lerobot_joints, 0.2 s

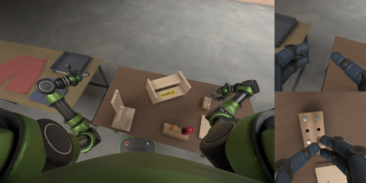R joints 54 38 56 35 -107 69, 469 -664 129, 1 -7 -100, -46 -89 6, 0, tips 0 -9 145, 12 8 147, -12 6 146. L joints 39 6 127 69 -101 63, 549 370 367, 86 0 -51, 0 -100 0, 36, tips 0 27 145, 12 -26 147, -12 -26 147. Torso joints 702. Base. Head 0 60. Camera 100 -2 891, 50 0 -87, 0 -100 0
{"right_j1.pos": 54.2, "right_j2.pos": 37.9, "right_j3.pos": 56.1, "right_j4.pos": 35.1, "right_j5.pos": -107.4, "right_j6.pos": 69.1, "right_grip.pos": 0, "right_thumb_x.pos": 0.0, "right_thumb_y.pos": -9.1, "right_thumb_z.pos": 145.3, "right_index_x.pos": 11.5, "right_index_y.pos": 8.4, "right_index_z.pos": 147.0, "right_middle_x.pos": -11.5, "right_middle_y.pos": 5.8, "right_middle_z.pos": 145.6, "left_j1.pos": 38.9, "left_j2.pos": 6.0, "left_j3.pos": 127.1, "left_j4.pos": 68.6, "left_j5.pos": -100.9, "left_j6.pos": 63.4, "left_grip.pos": 28, "left_thumb_x.pos": 0.0, "left_thumb_y.pos": 26.8, "left_thumb_z.pos": 145.3, "left_index_x.pos": 11.5, "left_index_y.pos": -26.0, "left_index_z.pos": 146.9, "left_middle_x.pos": -11.5, "left_middle_y.pos": -25.9, "left_middle_z.pos": 146.6, "t1.pos": 702.4, "forward.pos": 0.0, "left.pos": 0.0, "turn_left.pos": 0.0, "pan.pos": 0.0, "tilt.pos": 60.2}

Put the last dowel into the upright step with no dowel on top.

{"right_j1.pos": 54.2, "right_j2.pos": 37.8, "right_j3.pos": 57.2, "right_j4.pos": 35.3, "right_j5.pos": -108.3, "right_j6.pos": 69.7, "right_grip.pos": 0, "right_thumb_x.pos": 0.0, "right_thumb_y.pos": -6.3, "right_thumb_z.pos": 143.9, "right_index_x.pos": 11.5, "right_index_y.pos": 3.9, "right_index_z.pos": 145.2, "right_middle_x.pos": -11.5, "right_middle_y.pos": 5.6, "right_middle_z.pos": 145.5, "left_j1.pos": 38.8, "left_j2.pos": 6.6, "left_j3.pos": 127.5, "left_j4.pos": 68.8, "left_j5.pos": -101.3, "left_j6.pos": 64.4, "left_grip.pos": 28, "left_thumb_x.pos": 0.0, "left_thumb_y.pos": 27.1, "left_thumb_z.pos": 145.3, "left_index_x.pos": 11.5, "left_index_y.pos": -25.9, "left_index_z.pos": 147.0, "left_middle_x.pos": -11.5, "left_middle_y.pos": -26.1, "left_middle_z.pos": 146.1, "t1.pos": 727.8, "forward.pos": 0.0, "left.pos": 0.0, "turn_left.pos": 0.0, "pan.pos": -0.1, "tilt.pos": 60.2}
